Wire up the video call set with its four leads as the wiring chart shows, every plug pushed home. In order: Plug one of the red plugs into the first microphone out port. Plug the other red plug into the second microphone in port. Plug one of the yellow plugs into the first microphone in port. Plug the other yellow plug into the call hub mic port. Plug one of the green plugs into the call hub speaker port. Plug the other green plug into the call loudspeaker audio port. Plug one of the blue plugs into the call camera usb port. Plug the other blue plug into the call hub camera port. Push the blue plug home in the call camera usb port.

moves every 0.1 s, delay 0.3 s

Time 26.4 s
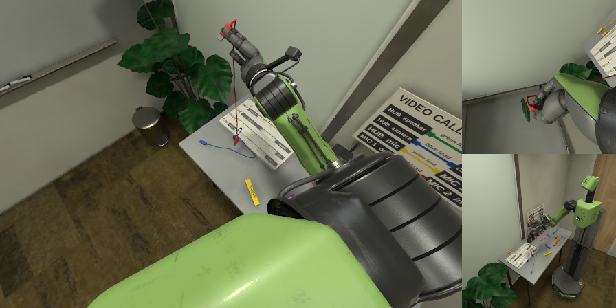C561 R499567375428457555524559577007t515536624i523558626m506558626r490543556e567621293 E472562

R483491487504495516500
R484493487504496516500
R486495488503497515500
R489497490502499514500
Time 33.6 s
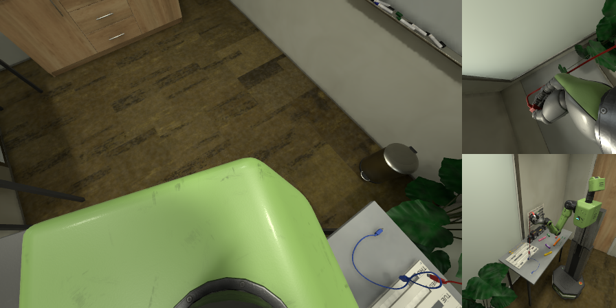C568 R637538236532415542594534496006t515536625i524557626m506558626r490543556e553625199 E572569

hold
hold
hold
hold
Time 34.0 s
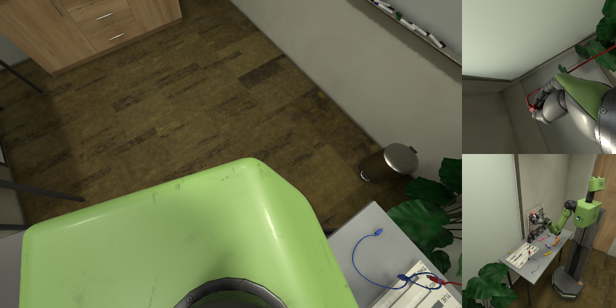C568 R637538236532415542594534497006t515536625i524557626m506558626r490543556e553625199 E572569

R520504498496502503500
R541508496493504505500
R551509491492506507500
R550509488492507507500
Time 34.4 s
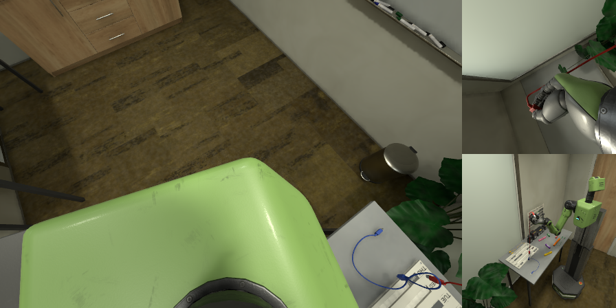C568 R638538236533416543594534496006t515536625i524557626m506558626r490543556e556624198 E572569

R547506484492507507500
R543504482493508507500
R532501484495506506500
R522501488497504504500
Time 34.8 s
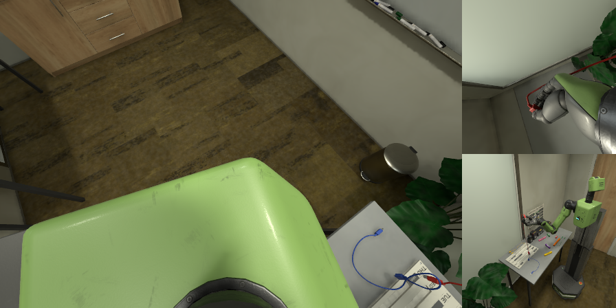C568 R659543232544425549589542483006t515536625i524557626m506558626r490543556e568617192 E572569

R511500493499502502500
hold
R500499500
hold
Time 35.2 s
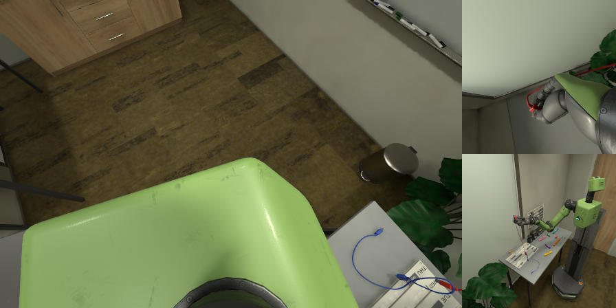C568 R672544226553432550585546473006t515536625i524557626m506558626r490543556e574612190 E572569

hold
R496502505
R490505510501498500500
R484508515503496500500
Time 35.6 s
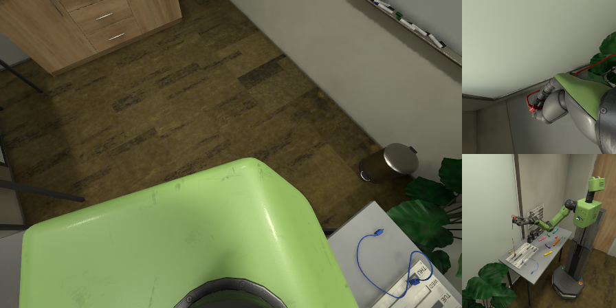C568 R673544226553432550584547473006t515536625i524557626m506558626r490543556e574612189 E572569

R478509519504495500500
R475510519504495499500
R474509518505495499500
R474508516505496499500
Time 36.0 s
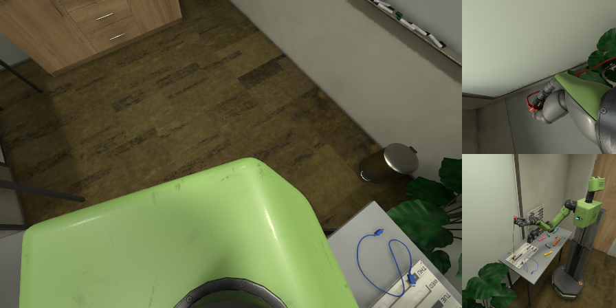C568 R668546230552430550585548478006t515536625i524557626m506558626r490543556e569616194 E572569

R472507515506496499500
R471507513506496499500
R469506511507497499500
R469504508507497499500
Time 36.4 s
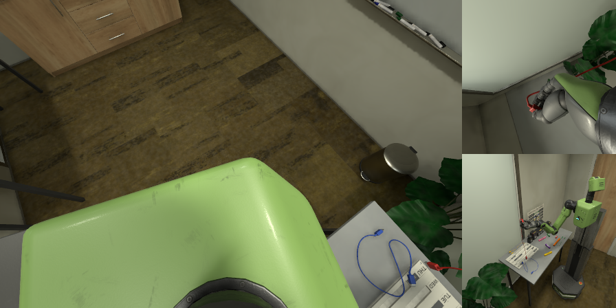C568 R656550238548426548587548487006t515536625i524557626m506558626r490543556e559622201 E572569

R469503505508498499500
R469502502508499500500
R470500499508500500500
R475499497507500499500
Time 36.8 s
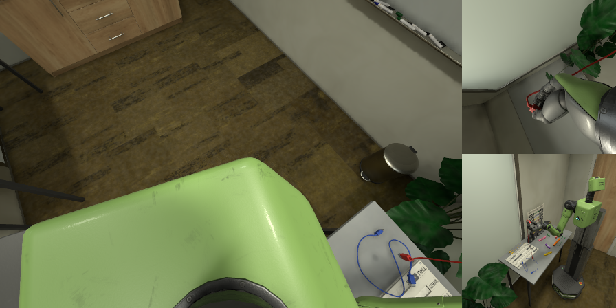C568 R643552242545421541588548496006t515536625i524557626m506558626r490543556e546627209 E572569

R483499496505500499500
R492499497
hold
R501500500
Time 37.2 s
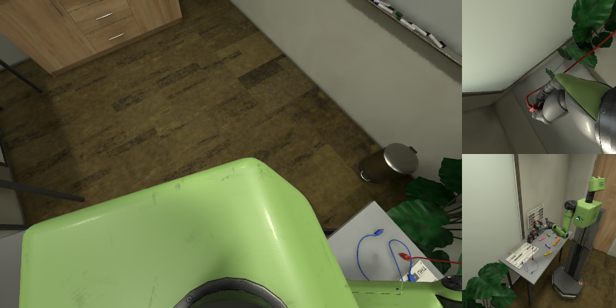C568 R631552241545417532588548502006t515536625i524557626m506558626r490543556e534629216 E572569

hold
hold
E491499
R500500500500500500500 E470496
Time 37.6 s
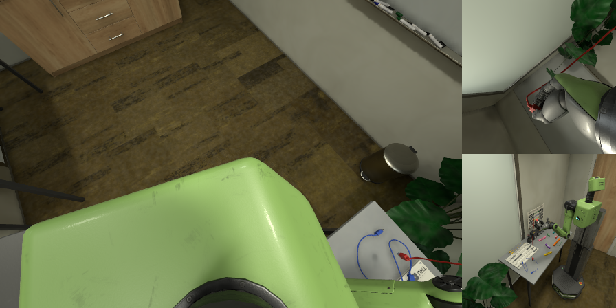C568 R630552240545416532588548502006t515536625i524557626m506558626r490543556e533629216 E572569

R500500500 E439492
E407487
E379483
E358479
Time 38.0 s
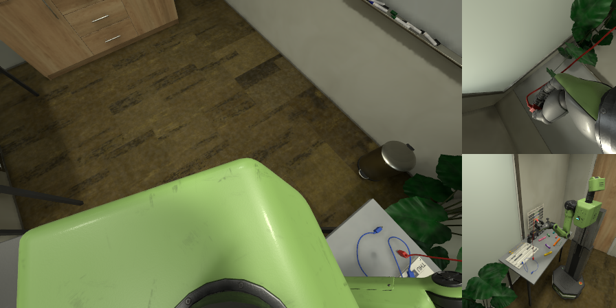C567 R630552249543416535587548508006t515536625i524557626m506558626r490543556e535629218 E568568

E346478
E345478
E353479
E371481
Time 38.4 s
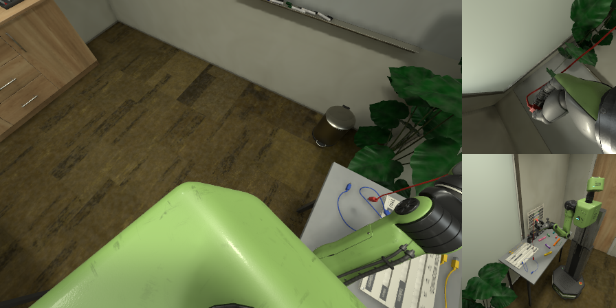C563 R608552309520416551572548551006t515536625i524557626m506558626r490543556e541630235 E538564

E397485
E430490
hold
hold
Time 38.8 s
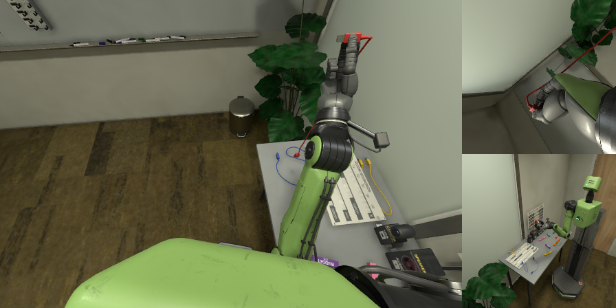C558 R547554355486416553528548583006t515536625i524557626m506558626r490543556e536631256 E502559

hold
hold
hold
hold
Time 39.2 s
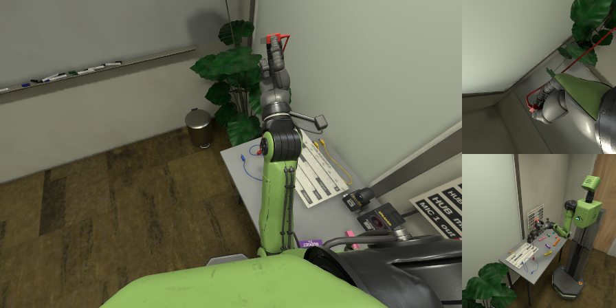C556 R525554360477416550513548587006t515536625i524557626m506558626r490543556e532631261 E492557

hold
B499500498
B495500490
B490500479
B484500467
B479501455
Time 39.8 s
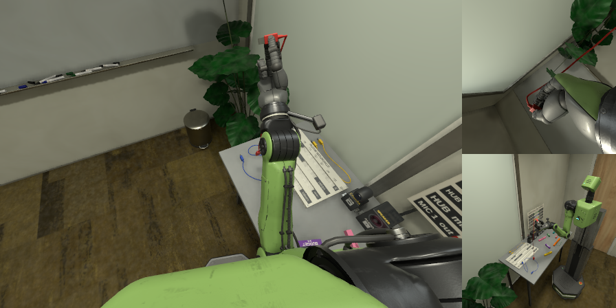C557 R524554360476416550513548587006t515536625i524557626m506558626r490543556e532631260 E491557

B475501445
R501499497 B471502438
B467502432
B465502428
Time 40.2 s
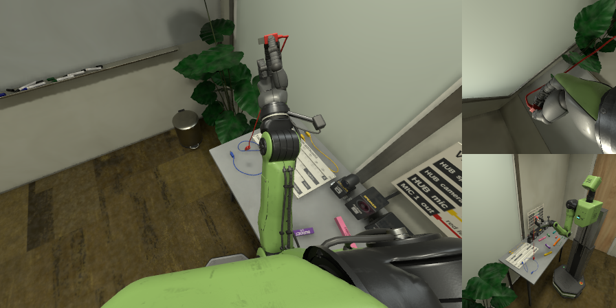C556 R524554360477416550513548587006t515536625i524557626m506558626r490543556e533631259 E491557

B464503424
B463503422
B463503424
B464503427
